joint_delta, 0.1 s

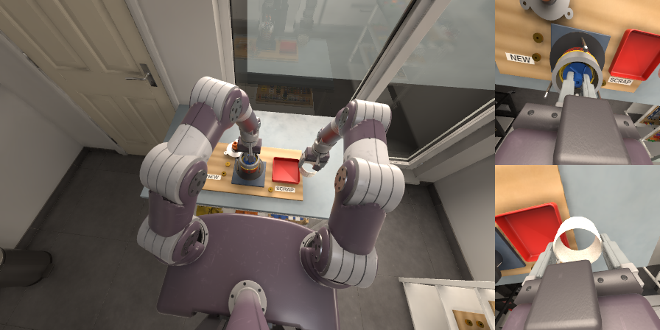R joints 7 48 28 80 0 24 -7, 482 -241 104, 0 0 -100, -1 -100 0, 84. L joints -19 35 30 86 0 28 19, 452 52 171, 2 -1 -100, -1 -100 1, 17. Torso joints 846. Base. Head 7 60. Camera 7 7 885, 49 6 -87, 12 -99 0

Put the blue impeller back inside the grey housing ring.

R500500499499500502500490 L500517505491503488497484 B500500500
